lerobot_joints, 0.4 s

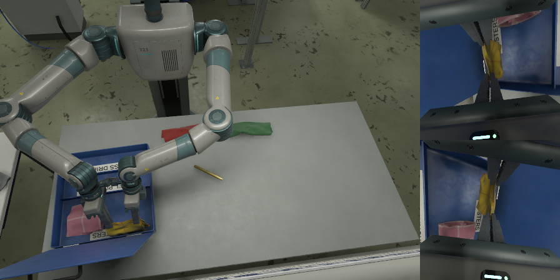R joints 91 43 -97 97 69 -64 -36, 755 -240 1000, 46 9 -88, 88 7 47, 4. L joints 91 -1 -98 74 65 -71 -6, 749 -137 998, 48 -9 -87, -88 -7 -47, 5. Torso joints 752. Base. Camera 953 91 2045, -45 8 -89, 11 99 4
{"right_j1.pos": 90.8, "right_j2.pos": 43.4, "right_j3.pos": -96.7, "right_j4.pos": 96.8, "right_j5.pos": 68.7, "right_j6.pos": -63.6, "right_j7.pos": -35.9, "right_grip.pos": 3, "left_j1.pos": 90.9, "left_j2.pos": -0.9, "left_j3.pos": -98.2, "left_j4.pos": 73.8, "left_j5.pos": 65.4, "left_j6.pos": -70.7, "left_j7.pos": -6.2, "left_grip.pos": 4, "t1.pos": 752.4, "forward.pos": 0.0, "left.pos": 0.0, "turn_left.pos": 0.0}

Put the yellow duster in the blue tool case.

{"right_j1.pos": 89.0, "right_j2.pos": 46.4, "right_j3.pos": -97.3, "right_j4.pos": 103.8, "right_j5.pos": 63.4, "right_j6.pos": -63.3, "right_j7.pos": -30.6, "right_grip.pos": 5, "left_j1.pos": 90.0, "left_j2.pos": 0.1, "left_j3.pos": -99.6, "left_j4.pos": 80.8, "left_j5.pos": 61.4, "left_j6.pos": -72.1, "left_j7.pos": 0.5, "left_grip.pos": 5, "t1.pos": 752.4, "forward.pos": 0.1, "left.pos": 0.2, "turn_left.pos": 0.0}
